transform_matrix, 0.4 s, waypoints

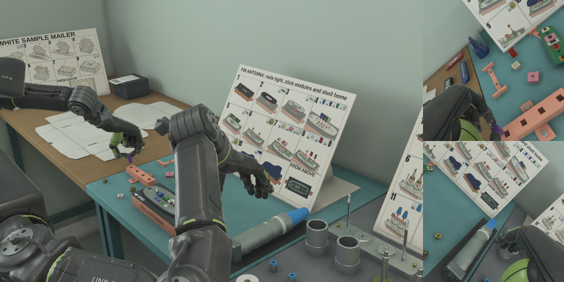R 409 -273 153, 0 1 -100, 98 18 1, 96, tips 15 -12 123, 21 106 124, 4 106 125, -13 107 122, -28 104 102. L 454 268 47, 0 -1 -100, -100 1 0, 2, tips 18 -33 106, 19 -55 108, 7 -45 63, -10 -42 56, -22 -42 51. Base. Camera -93 -928 641, 53 75 -40, 80 -59 -6
right matrix: -0.178 0.984 0.005 0.409 0.984 0.178 0.007 -0.273 0.006 0.006 -1.000 0.153; gripper: 0.096; thumb: 0.015 -0.012 0.123; index: 0.021 0.106 0.124; middle: 0.004 0.106 0.125; ring: -0.013 0.107 0.122; little: -0.028 0.104 0.102
left matrix: -0.007 -1.000 0.001 0.454 -1.000 0.007 -0.005 0.268 0.005 -0.001 -1.000 0.047; gripper: 0.002; thumb: 0.018 -0.033 0.106; index: 0.019 -0.055 0.108; middle: 0.007 -0.045 0.063; ring: -0.010 -0.042 0.056; little: -0.022 -0.042 0.051
base: 0.000 0.000 0.000

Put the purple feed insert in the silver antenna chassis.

right matrix: -0.178 0.984 0.004 0.409 0.984 0.178 0.008 -0.273 0.007 0.006 -1.000 0.153
left matrix: -0.007 -1.000 0.001 0.452 -1.000 0.007 -0.005 0.245 0.005 -0.001 -1.000 0.077; gripper: 0.000; thumb: 0.018 -0.037 0.103; index: 0.021 -0.047 0.103; middle: 0.007 -0.045 0.062
